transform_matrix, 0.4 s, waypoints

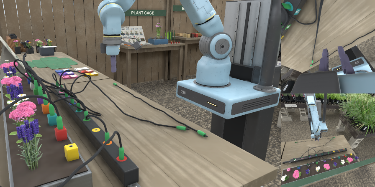R 533 -33 163, -1 2 -100, -46 -89 -1, 24. Base. Camera 886 800 352, -47 -83 -30, -87 49 0
matrix: 0.889 -0.458 -0.006 0.533 -0.458 -0.889 0.020 -0.033 -0.014 -0.015 -1.000 0.163; gripper: 0.024
base: 0.000 0.000 0.000

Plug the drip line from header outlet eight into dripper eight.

matrix: 0.704 -0.641 -0.306 0.492 -0.581 -0.768 0.270 0.088 -0.408 -0.012 -0.913 0.154
